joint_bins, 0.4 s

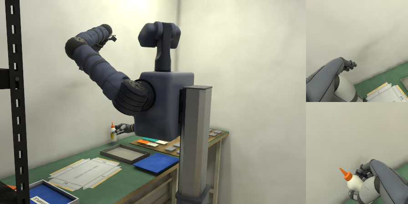R joints 8 35 4 71 103 -23 2, 626 -435 106, 65 68 -35, 74 -67 6, 32, tips 16 22 124, 21 69 126, 4 69 125, -12 68 122, -27 66 109. L joints 121 -2 -79 68 80 -98 69, 530 -104 555, 0 0 -100, -100 0 0, 96, tips 15 12 123, 21 -106 124, 4 -106 125, -13 -107 122, -28 -104 102. Torso joints 826. Base. Camera -392 955 583, 45 -88 -15, -89 -46 3

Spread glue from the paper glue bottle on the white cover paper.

129 154 81 163 27 154 216 47 127 129 128 128 128 128 128 128 128 128 128 128 128 128 128 128 128 128 129 128 128 128 255 128 128 128 128 128 128 128 128 128 128 128 128 128 128 128 128 128 128 128
